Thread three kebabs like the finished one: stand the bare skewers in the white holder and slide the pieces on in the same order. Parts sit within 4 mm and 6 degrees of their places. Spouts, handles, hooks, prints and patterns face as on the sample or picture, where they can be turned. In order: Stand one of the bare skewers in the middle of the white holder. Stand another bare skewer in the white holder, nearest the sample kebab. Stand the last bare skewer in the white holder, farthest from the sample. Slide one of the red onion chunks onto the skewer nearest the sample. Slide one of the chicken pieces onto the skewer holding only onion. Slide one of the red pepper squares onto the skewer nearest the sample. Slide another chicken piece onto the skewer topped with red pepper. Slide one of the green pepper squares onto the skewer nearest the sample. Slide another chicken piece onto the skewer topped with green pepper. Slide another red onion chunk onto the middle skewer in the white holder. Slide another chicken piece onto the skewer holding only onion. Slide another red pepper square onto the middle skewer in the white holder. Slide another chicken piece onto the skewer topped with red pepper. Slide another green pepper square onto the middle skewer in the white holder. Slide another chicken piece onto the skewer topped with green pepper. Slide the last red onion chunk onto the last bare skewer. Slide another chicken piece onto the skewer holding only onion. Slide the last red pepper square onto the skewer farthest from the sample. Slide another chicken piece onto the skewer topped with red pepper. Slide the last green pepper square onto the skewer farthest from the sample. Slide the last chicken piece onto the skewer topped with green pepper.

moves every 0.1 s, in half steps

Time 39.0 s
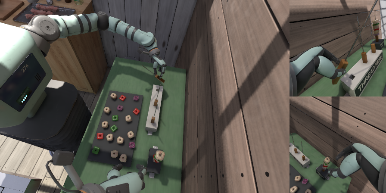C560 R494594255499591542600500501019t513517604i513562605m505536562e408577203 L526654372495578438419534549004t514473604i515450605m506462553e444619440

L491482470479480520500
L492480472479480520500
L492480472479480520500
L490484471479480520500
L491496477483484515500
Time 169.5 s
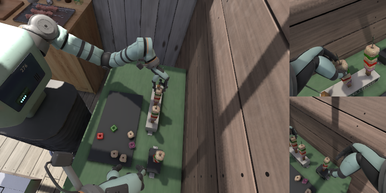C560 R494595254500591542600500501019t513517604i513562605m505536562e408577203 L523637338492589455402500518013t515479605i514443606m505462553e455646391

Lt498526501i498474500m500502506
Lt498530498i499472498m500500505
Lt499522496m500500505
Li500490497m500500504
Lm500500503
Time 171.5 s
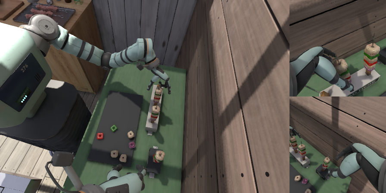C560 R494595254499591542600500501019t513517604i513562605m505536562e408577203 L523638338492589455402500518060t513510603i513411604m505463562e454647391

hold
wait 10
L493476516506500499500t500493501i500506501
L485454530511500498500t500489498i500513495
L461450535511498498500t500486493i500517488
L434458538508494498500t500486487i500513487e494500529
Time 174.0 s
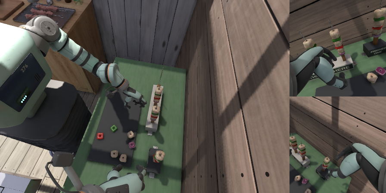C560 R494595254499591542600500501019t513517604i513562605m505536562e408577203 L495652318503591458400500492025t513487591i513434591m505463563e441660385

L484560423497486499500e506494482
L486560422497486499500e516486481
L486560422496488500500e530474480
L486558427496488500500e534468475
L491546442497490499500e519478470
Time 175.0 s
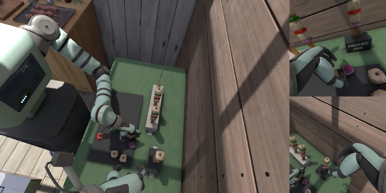C560 R494595254500591542600500501019t513517604i513562605m505536562e408577203 L491674290511589456403500476026t513487591i513434591m505463563e446654375

L503508489
L506522475500498500500
L507528477
L506528482t500497500i500503500
L503528489t501495500i500505500
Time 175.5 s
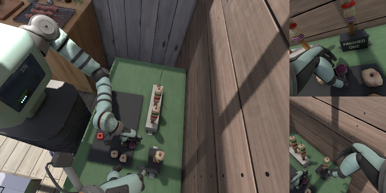C560 R494595254499591542600500501019t513517604i513562605m505536562e408577203 L493680285511589456403500476025t513487591i513435591m505463563e446654370

L500524496
L498514501i501505500
Li500505500
Lt500499500i500505500
Lt500497500i500505500
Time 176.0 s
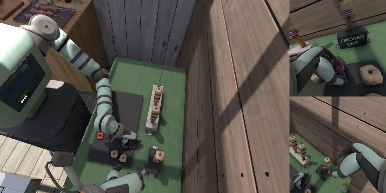C560 R494595254499591542600500501019t513517604i513562605m505536562e408577203 L493684284511589456403500476016t514482591i514443592m505463563e446654370

Lt500500499i500501500
Lt500497498i500503498m500500498
Lt500493498i501507497m500500497
Lt501490497i502509495
Li502509496m500500497
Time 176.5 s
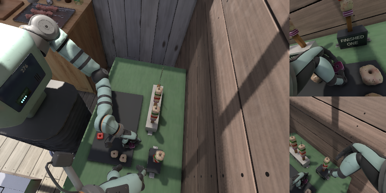C560 R494595254499591542600500501019t513517604i513562605m505536562e408577203 L493684284511589456403500476014t514480590i514444591m505463560e446654370

Lt501489496i502511495
L498492501i502512495m500500497
L499470503t501489496e510490501
L499446510500504500500m500500497e516486507
L498430532500508500500e517492527
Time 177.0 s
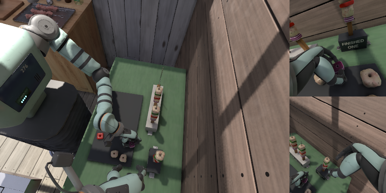C560 R494595254499591542600500501019t513517604i513562605m505536562e408577203 L493679285510589456403500477013t514479591i515444591m505463556e447652371

L501424556500510500500m500500498e515496547
L502432576500510500500m500500498e510498564
L502442588500510500500e508498575
L500448593500510500500e506498580
L501448595500510500500m500499499e505492581
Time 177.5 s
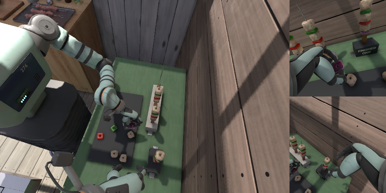C560 R494595255499591542600500501019t513517604i513562605m505536562e408577203 L493662305506589455401500486013t515479591i515444592m505463554e450652388

L503448594500510500500
L506448592500510500500
L511448592501510502500
L516448593501510502500
L524446591500512500500
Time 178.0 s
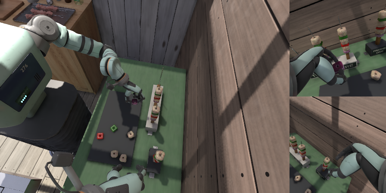C560 R494595254499591542600500501019t513517604i513562605m505536562e408577203 L496648329502589454400500495013t515479591i515444592m505462553e449646410

L531446586500512500500
L536448583500510500500
L540448581502508499500
L545448578502508499500
L546446577500510500500
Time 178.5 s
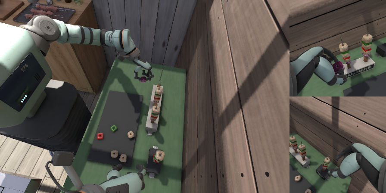C560 R494595255499591542600500501019t513517604i513562605m505536562e408577203 L506634352498589455400500505013t515479591i515444592m505462553e448635426

L546448577500510500500e502468522
L550450575500510500500e507472512
L561454559500510500500e522470494
L570462539500510500500
L563476511501508497500
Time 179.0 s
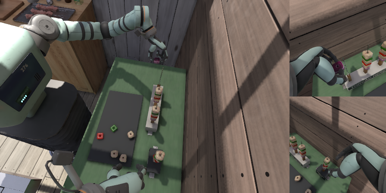C560 R494594255500591542600500501019t513517604i513562605m505536562e408577203 L522622370492589454401499516013t515479591i515444592m505462553e452626428

L548492490501506497500
L525498487
hold
L497498499
hold
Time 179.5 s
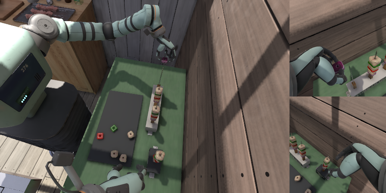C560 R494595255499591542600500501019t513517604i513562605m505536562e408577203 L529621368491589455402500519013t515479591i515444592m505462553e456624423

L496498498
L495498484
L492498472
L490498468
L490496471
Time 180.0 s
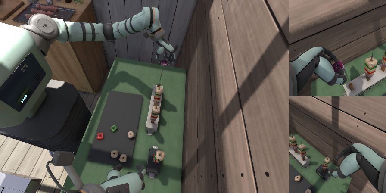C560 R495595255499591542600500501019t513517604i513562605m505536562e408577203 L528622363492589455402500519013t515479591i515444592m505462553e457624422

L492496484
hold
hold
hold
L496504500
L496512500
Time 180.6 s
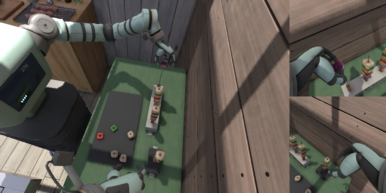C560 R494595255499591542600500501019t513517604i513562605m505536562e408577203 L527622361492589455402500518013t515479591i515444592m505462553e457625421

L498518501
L498526501
L497534502e492528491
L498544501
L500562500
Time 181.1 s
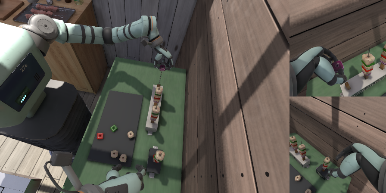C560 R494594255500591542600500501019t513517604i513562605m505536562e408577203 L527630361492589455402501519012t515479590i515445590m505462553e455630420

L500572500
L500576500
L498578501
L498578501
L498576501
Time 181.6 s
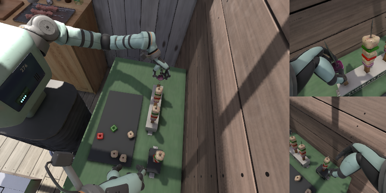C560 R494595255500591542600500501019t513517604i513562605m505536562e408577203 L527648361492589455402500519012t515478590i515445590m505462553e449640419

L498572501
L498564501i501510497
L498548501
L498532501
L497518502
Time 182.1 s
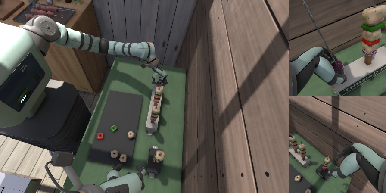C560 R494595255500591542600500501019t513517604i513562605m505536562e408577203 L527661361492589455402500519012t515478591i515445591m505462553e446646418

Le498508492
L498500501
L498494501
L498494501
hold
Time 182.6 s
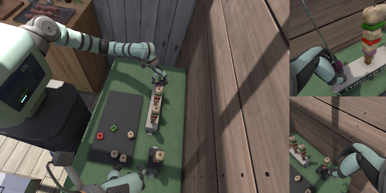C560 R495595255499591542600500501019t513517604i513562605m505536562e408577203 L527661361492589455402500519012t515478591i515445591m505462553e446646417

hold
Lt500492496i501509497
Lt500495497i500506498
Lt500496498i500505499
Lt500497498
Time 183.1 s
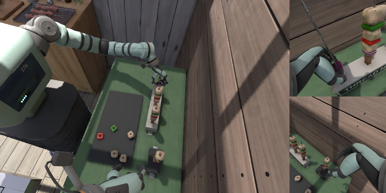C560 R494594255500591542600500501019t513517604i513562605m505536562e408577203 L527661361492589455402500519012t515478591i514445591m505462553e446646417

Lt500498501i500501504
Lt500505509i498490512m500501502
Lt499519513i497475513m500500505
Lt498528510i498470506m500500505
Lt499523504i501479500m500500505
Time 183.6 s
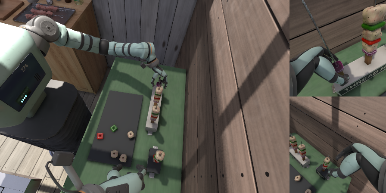C560 R494595255499591542600500501019t513517604i513562605m505536562e408577203 L527661361492589455402500519041t514495604i511420606m505463557e446646417

Lt499514499m500500505
Lt499506499m500501504
hold
Lt499502500
L498494504t500493501i500502501
